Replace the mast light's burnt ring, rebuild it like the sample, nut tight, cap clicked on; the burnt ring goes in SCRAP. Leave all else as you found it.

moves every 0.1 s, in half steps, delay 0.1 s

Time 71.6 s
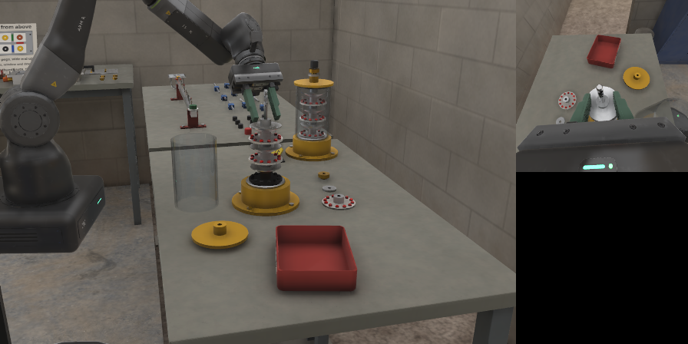C520 R504569528524571433406500467040e423470547

hold
R498498499500500500472
hold
hold
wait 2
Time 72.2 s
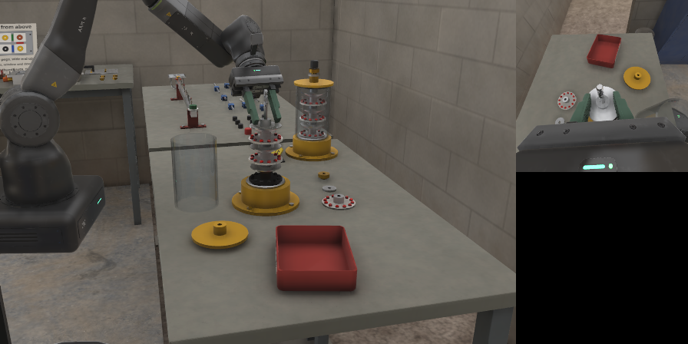C520 R504570528523571433406500467032e423470547

hold
hold
hold
R497476501
R497450501
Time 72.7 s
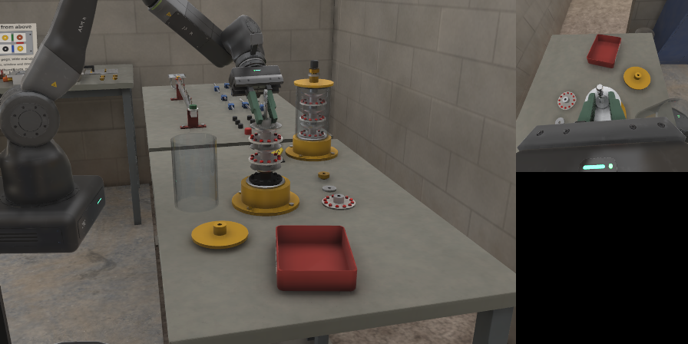C520 R504570528523571433406500467023e423470547

R498424499
R498404499
R498404499
R497416501
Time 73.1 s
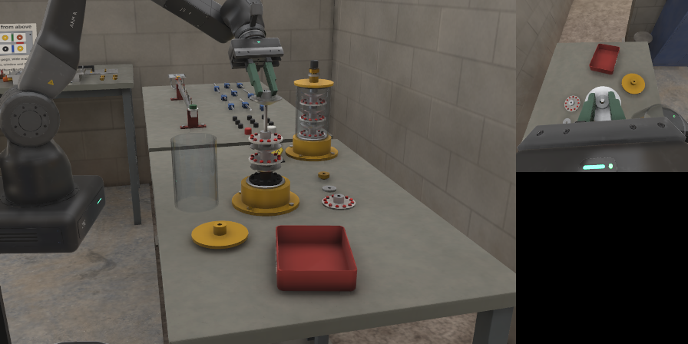C520 R504555528523571434406500467023e416466544

R492432505
R484444514
R468460534
R452476555
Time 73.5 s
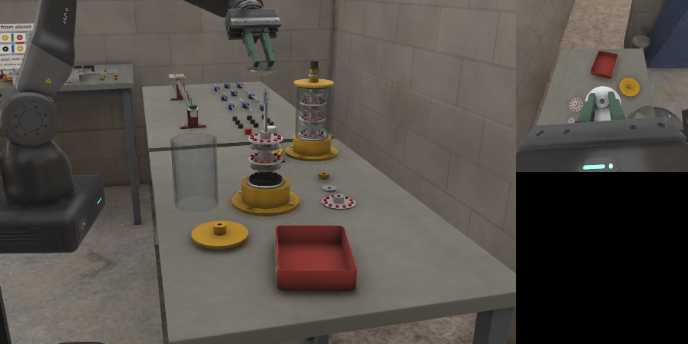C520 R501538530524571433406500466023e409463541

R437492571
R430506578
R428520577
R431532577
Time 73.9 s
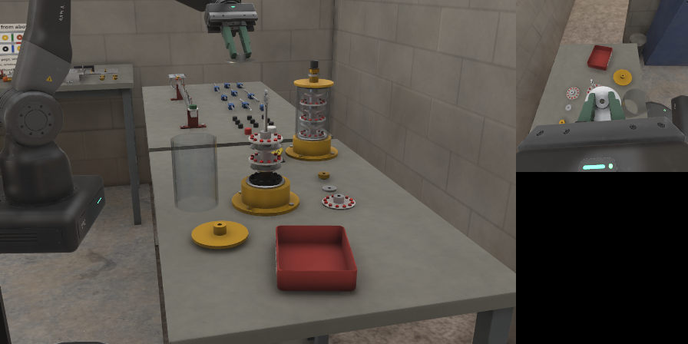C520 R488538546524570433406500466023e401461543

R436548573
R439560568
R444572561
R451582554
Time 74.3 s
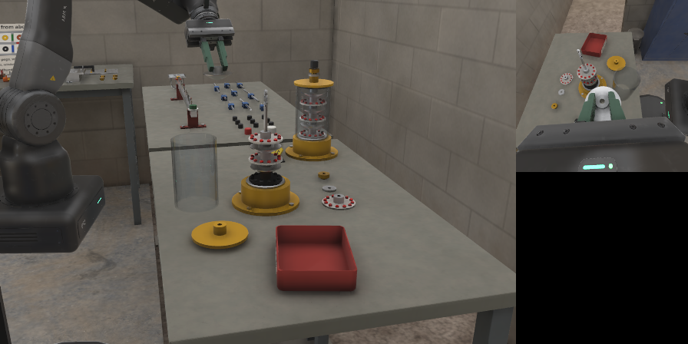C520 R474549562524570433406500466023e399462550

R458590547
R465596539
R469598533
R473600528
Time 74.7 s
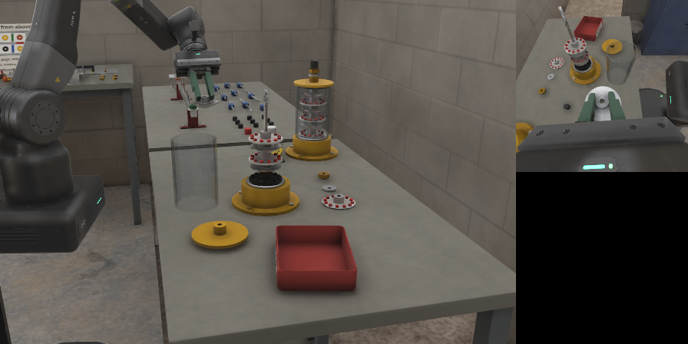C520 R465569572524570433406500467023e402467562

R476602525
R479604525
R480604520
R482598517
